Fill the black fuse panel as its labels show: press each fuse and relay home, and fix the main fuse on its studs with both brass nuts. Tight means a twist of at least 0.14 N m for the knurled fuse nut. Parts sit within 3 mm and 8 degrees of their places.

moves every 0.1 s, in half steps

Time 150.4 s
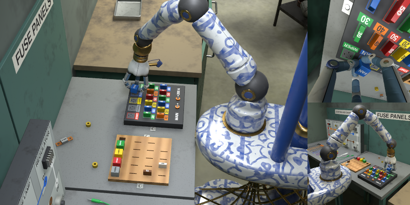C542 R485785598485599496486494401013t500493640i517506642m481500643e535667559

R498500494
R498500497
hold
hold
Rt500511493i475488484m526490484
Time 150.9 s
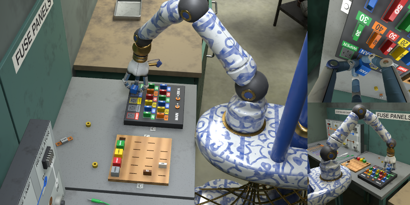C542 R485785598486599496486494401013t500493640i517506643m481500643e535666558

Rt500504498i491496496m510497496
R500500497t500499500i500500501m500501500
Rt500499500i501501500m500501500
Rt500499500i501501500m499502500
Rt500498500i501501500m499502500
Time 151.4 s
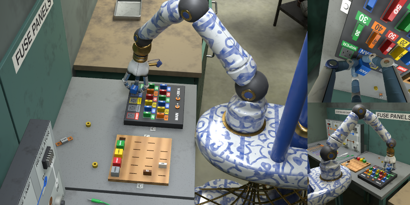C542 R485784598486599496486494401018t500491640i519507644m478500644e535666558

Rt500497500i502501500m498502500
Ri502502500
Ri502501500
Rt500495502i501501501m500503501
Rt500491504i501502502m500506502
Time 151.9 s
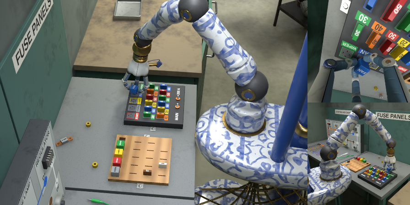C542 R485785598485599496486494401024t500487641i521509644m477502644e535666558

R500498500t500489505i501503502m500508502e495502493
R500494500500500497500t500491504i501503502m500507502
R499488498503496490500t500494502i501503501m500506501
R498484497504492485500t500496501
R498482497504490482500
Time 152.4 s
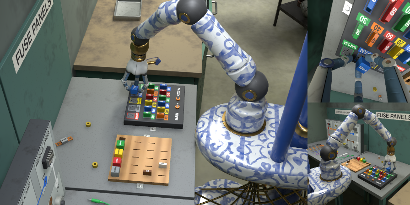C542 R485782597492600497489496401036t500474646i523513646m477512646e533667555

R498480497507492483500t500502500i498499500m502500500
R496476491505494489500t500508500i493496500m507496500
R495472486t500511500i490494500m510495500
R499480491499500498500t500511500i490494500m510495500
R500492497t500502499i496498498m504498498
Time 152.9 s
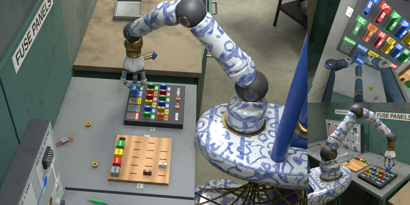C542 R484776595500600500493500400017t500484646i515508647m485509647e533666550

Rt500511494i484491491m515491491
Rt500503500i496498500m503498500
R500500500t500501502i500500502m500500502
Rt500498503i503502504m498502504
Rt500505498i492496496m507496497
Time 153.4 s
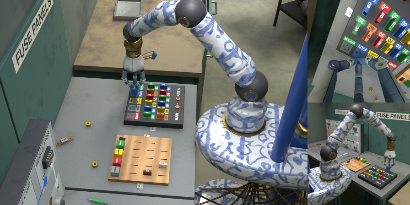C542 R484776595500600499493499400007t500488646i509505646m490506646e533666550

Rt500504497i493496496m506497496
R500500500500502500500t500494500i504502499m496502499
R500500497500504500500t500483502i516509502m485509502
R500500497500506500500t500481503i519511503m482511503
R500500497500506500500t500487501
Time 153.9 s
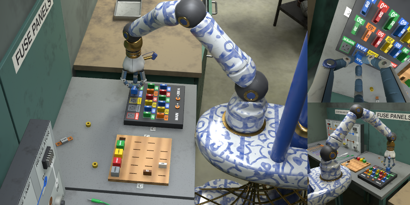C542 R484776595500600499490499400027t500476646i518510646m482510646e533666550

R500500500500504500500
R500500500500504500500i503502500
R499498498500504500500
R500498497500506500500
R500500497
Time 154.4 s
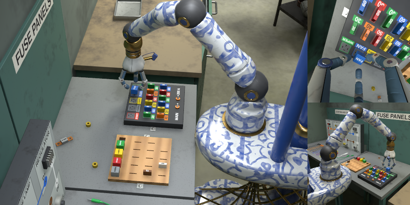C542 R484776594500600499486499401043t500471646i526514647m475515647e533666549

R500500497500504500500
hold
R500500500
hold
hold
R500504500502500499500
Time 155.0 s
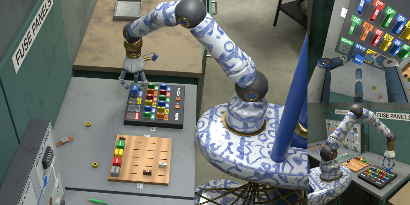C542 R484776594500600499484500401043t500471646i526515647m474515647e533666549

R500510500
R500516500
R500516500t500503500i497499500m503498500
R500514500t500508500i492496500m505497500
R500512500t500510500i495497500
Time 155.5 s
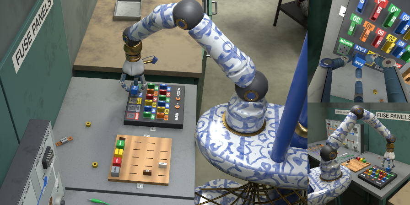C542 R484780594501600500484500401034t500476647i522513647m478513647e531668550

Rt500505500i495497500m505497500
Rt500503500i496497500m505497500
R500500500t500503499i494497498m505497498
Rt500509496i488493494m512494494
Rt500514493i481490489m519490489
Rt500514493i481490489
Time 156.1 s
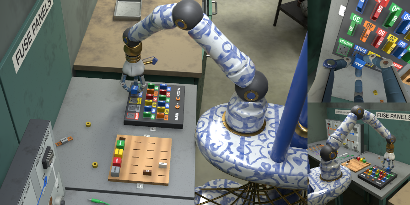C542 R484781594501600500484500401025t500481646i519510646m481510646e530668550

R500496500
R500494500
R500494503500496500500
R502496506500492500500
R501496509499488498500
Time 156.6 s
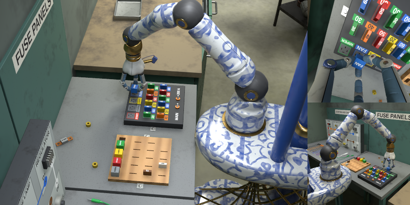C542 R484780595501600500488500401025t500481645i519510646m481510646e531668550

R500498507499488498500
hold
R500498500
hold
hold
